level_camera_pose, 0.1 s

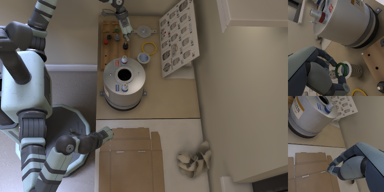R -60 1216 330, 0 100 0, 74 0 68, 0, tips 13 37 104, 14 46 105, 5 37 57, -8 35 50. L 24 1297 911, 19 98 7, -35 0 94, 16, tips 14 -19 91, 14 -57 92, 5 -38 53, -9 -36 47. Base. Camera 2264, 8 91 40, 100 -9 0
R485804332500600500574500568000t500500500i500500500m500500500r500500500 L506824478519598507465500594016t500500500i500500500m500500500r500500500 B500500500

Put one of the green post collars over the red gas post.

R485804333500600500574500568000t500502499i500497499 L506815468518598508465499594001t500496499i501506498
